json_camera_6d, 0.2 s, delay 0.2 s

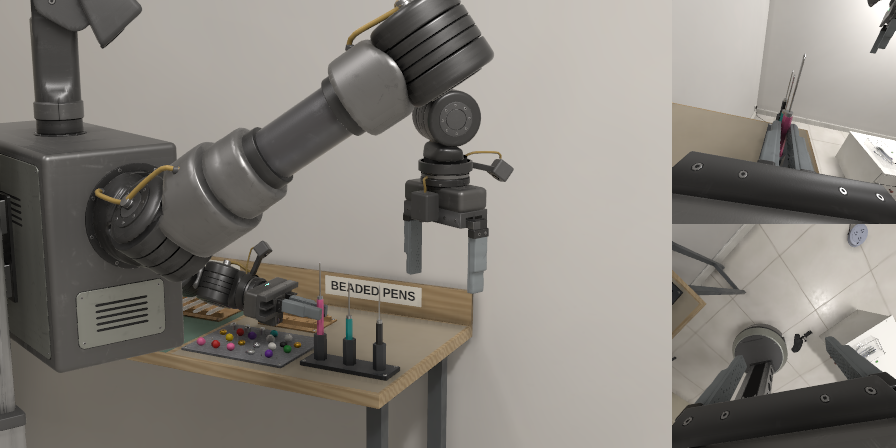R 142 66 1390, 1 98 21, 59 17 -79, 110. L -32 154 1852, 88 20 -44, -47 20 -86, 11. Camera 640, -1 -98 -21
{"right": {"position": [0.142, 0.066, 1.390], "rotation": [0.808, -0.131, 0.575, 0.590, 0.168, -0.790], "gripper": 0.110}, "left": {"position": [-0.032, 0.154, 1.852], "rotation": [0.084, -0.960, -0.266, -0.474, 0.196, -0.858], "gripper": 0.011}}

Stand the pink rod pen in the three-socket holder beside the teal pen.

{"right": {"position": [0.142, 0.066, 1.390], "rotation": [0.808, -0.131, 0.575, 0.589, 0.168, -0.790], "gripper": 0.110}, "left": {"position": [-0.032, 0.175, 1.857], "rotation": [0.168, -0.938, -0.303, -0.469, 0.194, -0.861], "gripper": 0.008}}
